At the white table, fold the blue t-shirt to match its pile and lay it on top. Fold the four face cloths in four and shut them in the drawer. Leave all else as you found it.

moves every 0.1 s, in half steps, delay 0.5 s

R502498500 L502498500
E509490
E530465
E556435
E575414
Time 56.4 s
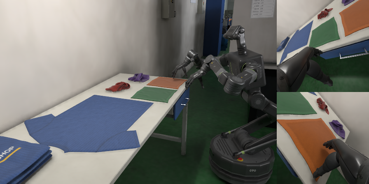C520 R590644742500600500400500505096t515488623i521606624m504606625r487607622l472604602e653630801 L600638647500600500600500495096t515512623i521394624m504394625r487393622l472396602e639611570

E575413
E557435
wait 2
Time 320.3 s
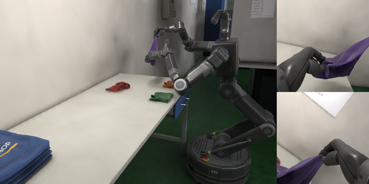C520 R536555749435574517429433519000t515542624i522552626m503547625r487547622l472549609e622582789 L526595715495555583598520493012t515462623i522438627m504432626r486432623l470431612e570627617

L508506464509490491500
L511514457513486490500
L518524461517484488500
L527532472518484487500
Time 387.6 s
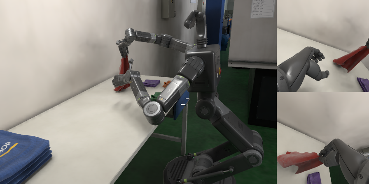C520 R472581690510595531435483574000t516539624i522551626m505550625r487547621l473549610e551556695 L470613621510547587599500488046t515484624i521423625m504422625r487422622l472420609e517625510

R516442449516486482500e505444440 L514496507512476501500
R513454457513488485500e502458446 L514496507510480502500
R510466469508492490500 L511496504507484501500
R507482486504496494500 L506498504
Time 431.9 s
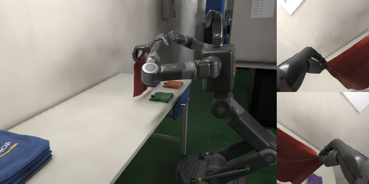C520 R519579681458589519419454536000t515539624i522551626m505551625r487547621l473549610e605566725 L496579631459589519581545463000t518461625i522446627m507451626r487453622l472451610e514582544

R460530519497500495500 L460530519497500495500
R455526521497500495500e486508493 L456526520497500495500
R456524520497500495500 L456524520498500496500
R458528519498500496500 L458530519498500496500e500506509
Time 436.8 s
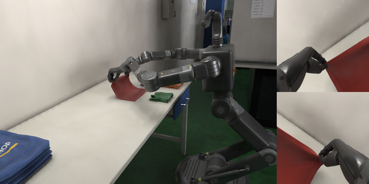C520 R475622701466593515416463539000t515539624i522551626m505551625r487547621l473549610e587586713 L452621650467593515585536462000t518461625i522446627m507451625r487453622l472451610e516598559

R547524478503500503500 L547522478502500504500
R545532479503500507500 L544530480503500507500
R544538480503500507500 L542538481503500507500
R542538481503500507500 L543538482503500507500
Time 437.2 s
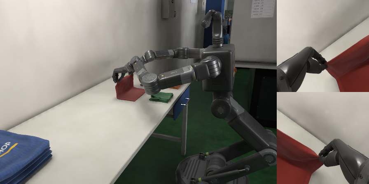C520 R483621697468594514415465539000t515539624i522551626m505551625r487547621l473549610e591586716 L461621645468594514585535461000t518461625i522446627m507451625r487453622l472451610e516600553

R540538481504500509500 L541538483503500507500
R541540483504500509500e520528506 L540538481504500509500
R538542482503500507500e518526505 L538540482504500509500
R534540484503500505500e516526501 L536542483
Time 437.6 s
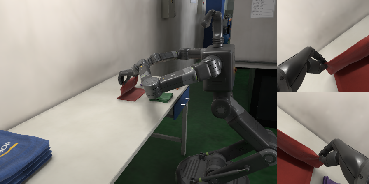C520 R492625692466593516416462538000t515539624i522552626m505551625r487547621l473549610e596589720 L470625641465592516584538462000t518461625i522446627m507451625r487453622l472451610e518604546

R533546485502500504500e515528500 L533548485501500502500
R527542487 L527544487501500502500
R521538488 L522540490
R515526493 L515528493
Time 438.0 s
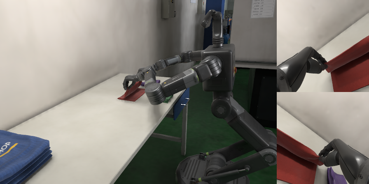C520 R501635688459589519419455537000t515539624i522552626m505551625r487547621l473549610e602597722 L479634637459589519581545463000t518461625i522446627m507451626r487453622l472451610e522612539

R509512496 L507512497
L504504498
hold
hold
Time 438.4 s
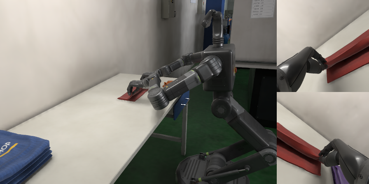C520 R507643686457588520420453537000t515539624i522552626m505551625r487547621l473549610e604601722 L485642634458588519581547464000t518461625i522446627m507451626r487453622l472451610e524616536

hold
hold
R501498502
hold
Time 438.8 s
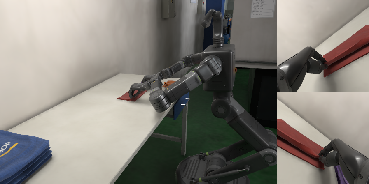C520 R508647685457588520420453537000t515539624i522552626m505551625r487547621l473549610e605603722 L486647634457588520580547464000t518461625i522446627m507451626r487453622l472451610e526618535

hold
hold
R509498496499500498500 L505498497499500498500e496494500
R517498490498500496500 L509500496e495494498
R515498491 L509500496e497496499
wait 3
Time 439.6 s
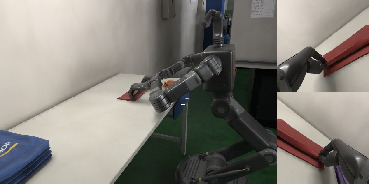C520 R508647685457588520420453537000t515539624i522552626m505551625r487547621l473549610e605603722 L486647634457588520580547463000t518461625i522446627m507451626r487453622l472451610e526618535

hold
hold
R502498499498500496500t505536481i497479490m500491495r500502501l499502500 L502496499497500495500t503460478i497525488m498510494r500498500l500499500
R504498498497500493500t502517492i498495497m499501498r500509501l498509501 L504496498496500491500t500480490i499507497m498499497r500492500l499493500
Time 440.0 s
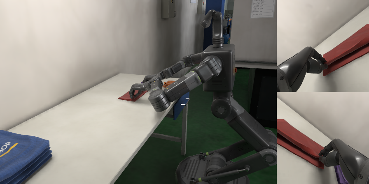C520 R511647684459589519419455537000t515539624i522552626m505551625r487547621l473549610e606603722 L488647633458589519581546463000t518461625i522446627m507451626r487453622l472451610e525618535

R504496498496500491500t500494499i499510499m499512500r499516501l498517501 L504496498495500489500t498505498i499492499m498486500r499482500l499483500
R504496498496500491500t500485500i499511499m500516500r500517500l500516500 L504498498495502489500t498514500i499486499m498486500r500481500l500481500
R504496498495500489500t501482501i500516499m500516500 L502496499495502489500t497518500i499485498m498483501
R504498498495500489500t500487501i500511500m500509500r501507499l501506499 L504496498496500491500t499513500i500490499m499490500l501493499
R504498498496500491500t500496500i500505500m500503500l501505499 L504496498496500491500t500504500i500497500m500495500
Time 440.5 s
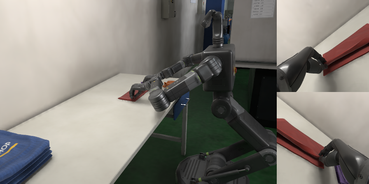C520 R511647684460590518418456537000t515540624i522552626m505551625r487548622l472550610e606603722 L488647633460590518582544463000t517461625i522446627m506451625r487452622l472450610e525617535

R504498498496500491500t500501500 L504498498495500489500i500501500
R505498497495500489500m500499500r500501500e494484501 L505496497495500489500
R509496496494500487500 L511496495494500487500t500499500i500501500
R515496493492500482500 L515496493492500482500
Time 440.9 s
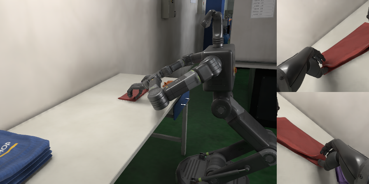C520 R511647683467593515415464539027t515526624i521566625m504568625r487566622l472567610e605602722 L488647633468593515585536461026t515474624i521432625m504434625r487432622l472431610e524616536

R520496491489500476500 L518496492489500476500
R520492491489500476500 L518492492489500476500
R520490491490500478500 L518490492490500478500
R515482493493500485500 L515482493493500485500
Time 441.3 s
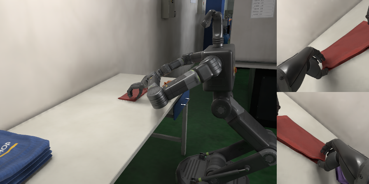C520 R512647683474596512413471540029t515525624i521569625m504569625r488569621l473571609e604600722 L489647632474596512587528460029t515475624i521431625m504431625r487432622l472429609e523614537

R509474496497500493500 L509474496497500493500
R505470497498500496500 L507472497
R505470497 L504470498499500498500
R504470498 L502470499
